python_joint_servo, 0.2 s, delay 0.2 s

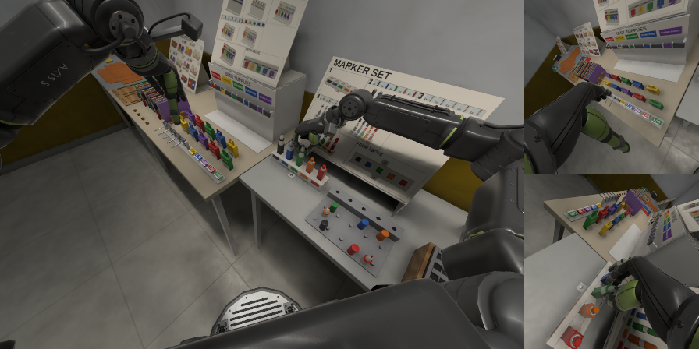R joints 91 62 -93 96 96 -51 -9, 531 -261 110, 0 0 -100, 75 67 0, 13, tips 15 32 124, 23 59 125, 5 60 125, -10 41 58, -22 40 53. L joints 100 28 -70 90 -114 96 -123, 555 98 300, 0 0 -100, -100 0 0, 96, tips 15 12 123, 21 -106 124, 4 -106 125, -13 -107 122, -28 -104 102. Torso joints 378. Base. Camera 99 -18 524, 64 -14 -75, -21 -98 0
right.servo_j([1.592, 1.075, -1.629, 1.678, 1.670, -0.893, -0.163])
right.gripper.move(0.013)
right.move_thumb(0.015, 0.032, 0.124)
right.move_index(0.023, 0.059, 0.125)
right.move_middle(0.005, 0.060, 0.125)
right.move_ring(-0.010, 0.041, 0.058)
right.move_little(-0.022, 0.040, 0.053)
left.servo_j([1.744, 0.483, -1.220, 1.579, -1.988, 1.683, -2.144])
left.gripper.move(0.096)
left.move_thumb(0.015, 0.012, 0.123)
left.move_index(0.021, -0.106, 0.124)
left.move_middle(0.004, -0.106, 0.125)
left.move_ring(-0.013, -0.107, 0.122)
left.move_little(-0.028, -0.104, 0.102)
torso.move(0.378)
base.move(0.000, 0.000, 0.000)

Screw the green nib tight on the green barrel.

right.servo_j([1.651, 1.049, -1.701, 1.882, 1.105, -1.051, 0.883])
right.gripper.move(0.001)
right.move_thumb(0.017, 0.046, 0.119)
right.move_index(0.022, 0.052, 0.123)
right.move_middle(0.005, 0.053, 0.122)
right.move_ring(-0.010, 0.042, 0.056)
right.move_little(-0.022, 0.041, 0.051)
left.servo_j([1.746, 0.481, -1.219, 1.575, -1.987, 1.684, -2.146])
torso.move(0.377)
